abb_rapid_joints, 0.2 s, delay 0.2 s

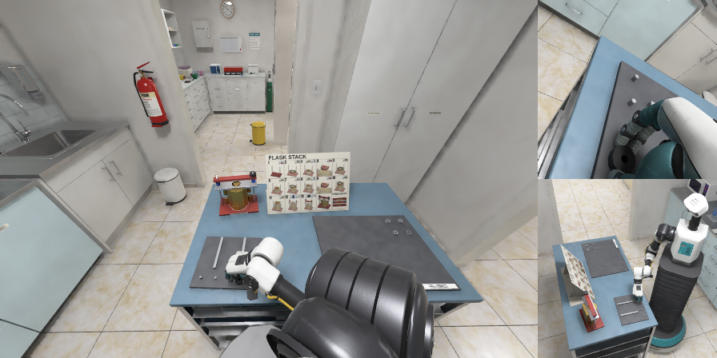R joints -23 14 131 23 -70 -17, 306 -223 878, 0 0 -100, 90 43 0, 23, tips 16 28 124, 24 65 125, 6 66 125, -10 40 60, -21 40 55. Torso joints 442. Base. Head -51 38. Camera 44 -71 1558, 50 -61 -62, -77 -63 0
MoveAbsJ [-23.5,13.7,130.6,23.1,-70.4,-16.6], vmax, fine, tool0;
g_MoveTo 22.8;
Set_thumb [15.6,27.8,124.4];
Set_index [24.4,65.1,125.1];
Set_middle [6.4,66.0,125.5];
Set_ring [-9.8,40.0,60.2];
Set_little [-21.2,39.6,54.8];
Set_torso [442.3];
Set_base [0.0,0.0,0.0];
Set_head [-50.6,38.0];

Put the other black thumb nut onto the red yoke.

MoveAbsJ [-17.0,22.6,133.0,28.9,-76.7,-8.4], vmax, fine, tool0;
g_MoveTo 8.0;
Set_thumb [17.2,49.8,117.4];
Set_index [22.8,55.7,122.4];
Set_middle [5.4,54.2,121.4];
Set_ring [-9.8,41.2,56.5];
Set_little [-21.3,40.6,52.3];
Set_base [0.1,0.1,0.0];
